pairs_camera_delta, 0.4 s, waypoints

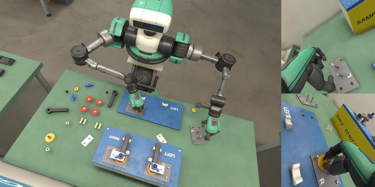R -12 95 1061, -6 58 81, 49 73 -48, 4, tips 16 37 124, 24 57 126, 6 55 125, -10 43 56, -22 41 51. L 372 228 963, -10 53 84, 1 -85 53, 32, tips 16 -15 108, 16 -79 108, 6 -44 74, -10 -41 66, -22 -39 59. Base. Camera 990, 8 -52 -85

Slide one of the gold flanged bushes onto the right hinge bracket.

R: position x=+0 y=-2 z=-3 grip=+2 thumb thumb_x=+0 thumb_y=-1 thumb_z=+0 index index_x=+0 index_y=+1 index_z=+0 middle middle_x=+0 middle_y=+1 middle_z=+0 ring ring_x=+0 ring_y=+0 ring_z=+0 little little_x=+1 little_y=-1 little_z=+0 | L: position x=+0 y=+0 z=+0 grip=-1 thumb thumb_x=+0 thumb_y=+0 thumb_z=+0 index index_x=+0 index_y=-1 index_z=+0 middle middle_x=+0 middle_y=+0 middle_z=+0 ring ring_x=+0 ring_y=+0 ring_z=+0 little little_x=+0 little_y=+0 little_z=+0
